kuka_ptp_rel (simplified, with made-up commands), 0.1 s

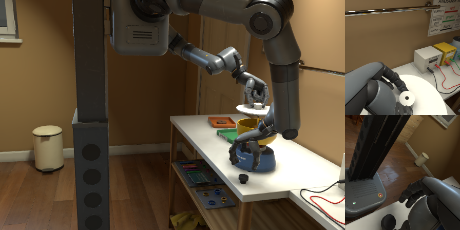R joints 65 58 -121 83 -30 43 45, 387 -198 832, 0 0 -100, -57 82 0, 55, tips 17 11 123, 27 82 125, 6 83 125, -13 40 67. L joints 43 47 -74 116 22 -45 98, 494 -53 998, -14 -53 -84, -99 13 8, 11, tips 17 -27 123, 25 -64 125, 6 -45 63, -14 -43 56. Torso joints 802. Base. Camera -82 -1092 1248, 23 94 -25, 97 -22 3

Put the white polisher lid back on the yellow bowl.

R: PTP_REL {A1 -0.01, A2 -0.03, A3 0.01, A4 -0.06, A5 0.02, A6 0.03, A7 -0.01}
R: GRIP(55.1)
L: PTP_REL {A1 0.15, A2 -0.27, A3 -0.01, A4 -0.48, A5 0.19, A6 0.15, A7 -0.14}
L: GRIP(0.0)
